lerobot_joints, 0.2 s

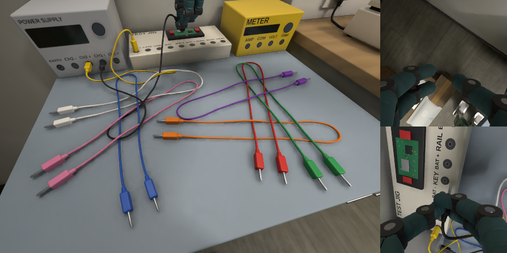R joints 81 45 -71 86 -107 68 48, 579 -103 116, 32 16 -94, -92 -17 -34, 0, tips 0 -6 144, 12 -3 141, -12 13 147. L joints 111 88 -104 108 -92 82 -18, 449 424 238, 13 31 -94, 53 -82 -19, 18, tips 0 18 146, 12 -18 147, -12 -17 147. Torso joints 487. Base. Head -15 52. Camera 181 -19 236, 59 -15 -79, -25 -97 0
{"right_j1.pos": 80.7, "right_j2.pos": 45.3, "right_j3.pos": -70.9, "right_j4.pos": 85.7, "right_j5.pos": -106.7, "right_j6.pos": 68.1, "right_j7.pos": 47.7, "right_grip.pos": 0, "right_thumb_x.pos": 0.0, "right_thumb_y.pos": -6.3, "right_thumb_z.pos": 143.6, "right_index_x.pos": 11.5, "right_index_y.pos": -3.0, "right_index_z.pos": 141.4, "right_middle_x.pos": -11.5, "right_middle_y.pos": 12.7, "right_middle_z.pos": 147.5, "left_j1.pos": 110.7, "left_j2.pos": 87.7, "left_j3.pos": -104.2, "left_j4.pos": 107.7, "left_j5.pos": -91.6, "left_j6.pos": 82.5, "left_j7.pos": -18.4, "left_grip.pos": 15, "left_thumb_x.pos": 0.0, "left_thumb_y.pos": 18.3, "left_thumb_z.pos": 145.9, "left_index_x.pos": 11.5, "left_index_y.pos": -17.5, "left_index_z.pos": 147.0, "left_middle_x.pos": -11.5, "left_middle_y.pos": -16.9, "left_middle_z.pos": 146.5, "t1.pos": 486.8, "forward.pos": 0.0, "left.pos": 0.0, "turn_left.pos": 0.0, "pan.pos": -14.6, "tilt.pos": 52.3}

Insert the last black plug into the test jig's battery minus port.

{"right_j1.pos": 73.2, "right_j2.pos": 47.4, "right_j3.pos": -62.7, "right_j4.pos": 82.9, "right_j5.pos": -98.1, "right_j6.pos": 56.9, "right_j7.pos": 45.8, "right_grip.pos": 0, "right_thumb_x.pos": 0.0, "right_thumb_y.pos": 18.4, "right_thumb_z.pos": 127.8, "right_index_x.pos": 11.5, "right_index_y.pos": -14.6, "right_index_z.pos": 134.4, "right_middle_x.pos": -11.5, "right_middle_y.pos": -20.3, "right_middle_z.pos": 128.5, "left_j1.pos": 110.7, "left_j2.pos": 87.7, "left_j3.pos": -104.2, "left_j4.pos": 107.7, "left_j5.pos": -91.6, "left_j6.pos": 82.5, "left_j7.pos": -18.4, "left_grip.pos": 14, "left_thumb_x.pos": 0.0, "left_thumb_y.pos": 18.1, "left_thumb_z.pos": 145.9, "left_index_x.pos": 11.5, "left_index_y.pos": -18.2, "left_index_z.pos": 146.9, "left_middle_x.pos": -11.5, "left_middle_y.pos": -16.8, "left_middle_z.pos": 146.6, "t1.pos": 486.8, "forward.pos": 0.0, "left.pos": 0.0, "turn_left.pos": 0.0, "pan.pos": -14.4, "tilt.pos": 52.3}
